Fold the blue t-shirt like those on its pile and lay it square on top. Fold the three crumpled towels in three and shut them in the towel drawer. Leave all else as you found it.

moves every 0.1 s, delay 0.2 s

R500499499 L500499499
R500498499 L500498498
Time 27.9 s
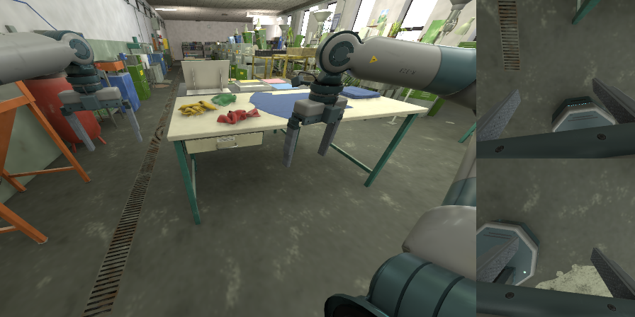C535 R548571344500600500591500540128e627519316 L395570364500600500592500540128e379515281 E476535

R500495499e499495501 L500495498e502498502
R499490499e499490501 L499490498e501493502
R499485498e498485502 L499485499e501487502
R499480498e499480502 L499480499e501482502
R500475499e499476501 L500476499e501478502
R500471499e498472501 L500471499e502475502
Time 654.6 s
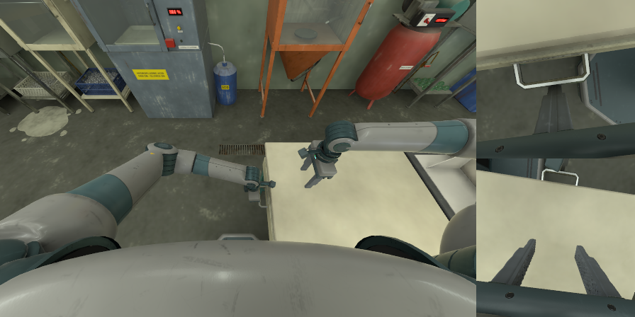C558 R568652317500600500502500600070e645562291 L522711315517599500499500400000e431615317 E500558

L505498499
L504499499
L504499499
hold
hold
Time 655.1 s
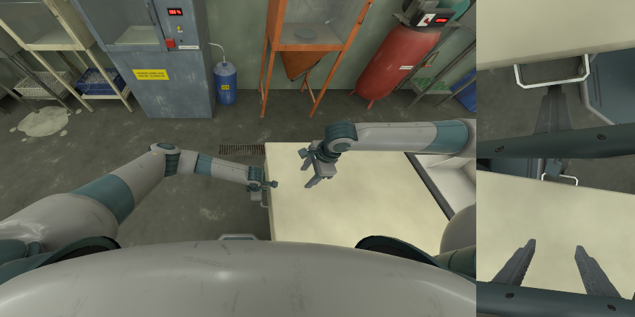C558 R568652317500600500502500600070e645562291 L524711315517599500499500400000e433615317 E500558

hold
L493497499
L482495499500500499510
L466489499500500500500
L456483500500500502514e462485507
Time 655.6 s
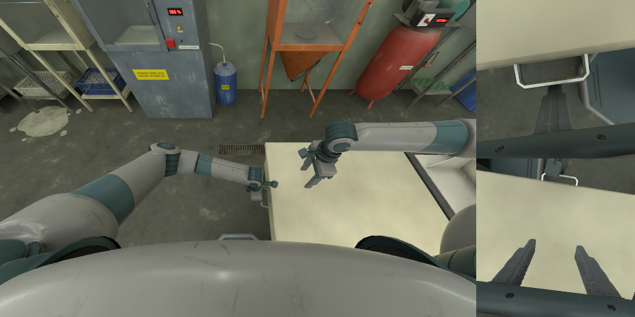C558 R568653317500600500502500600070e645562291 L524711315517599500499500400003e433615317 E500558

L454472500500500503500e461478511
L456463500500500504515e464473513
L459456499500500504500e466470513
L461453499500500505507
L462452500499500505500
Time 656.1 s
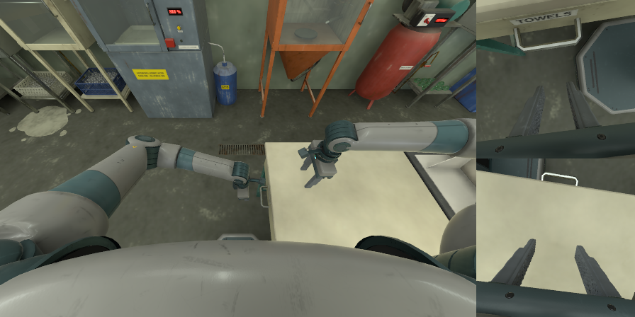C558 R568652317500600500501500600070e645562291 L507701315514599500499501400039e419608320 E500558

L462453500499500505507
L463453500499500505500
L463453500500500505507
L464453500500500504500
L465452501500500504507
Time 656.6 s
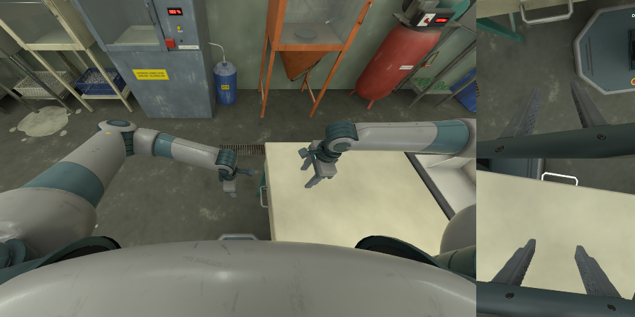C558 R568652317500600500502500600070e645562291 L491681316508600500499500400060e405595325 E500558

L466452501499500504500e476460505
L468453501499501505503e479460505
L473459501
L480469501500500503500
L488481500500500502500
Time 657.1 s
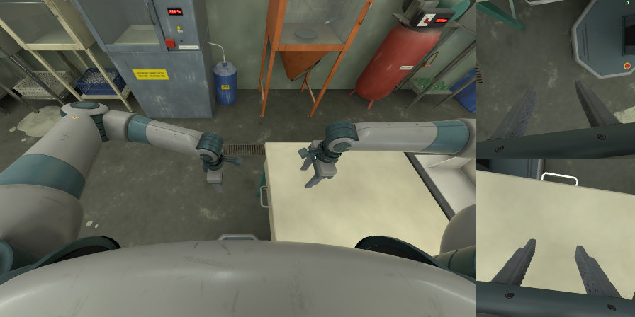C558 R568652317500600500502500600070e646562291 L477661317502600500498500400070e394580326 E500558

hold
hold
hold
hold
hold
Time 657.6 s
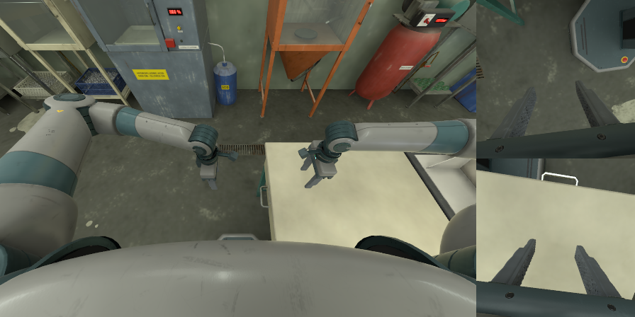C558 R568652317500600500502500600070e645562291 L473655317500600500498500400070e390574327 E500558

hold
hold
hold
hold
hold
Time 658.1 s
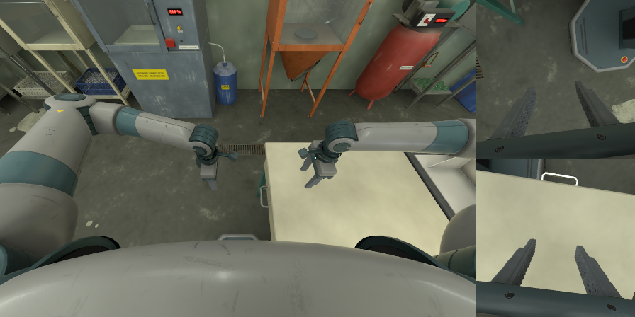C558 R568652317500600500502500600070e645562291 L474655317500600500498500400070e390574327 E500558

hold
hold
hold
hold
hold
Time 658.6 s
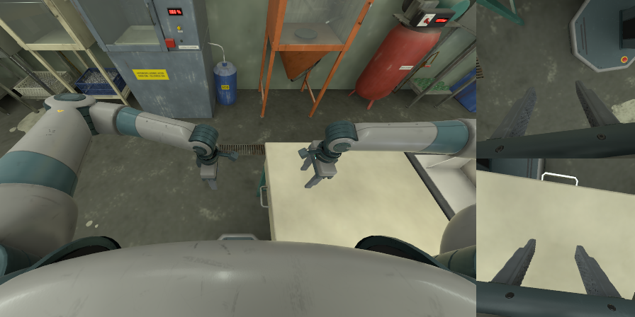C558 R568652317500600500502500600070e645562291 L474655317500600500498500400070e390574327 E500558

done
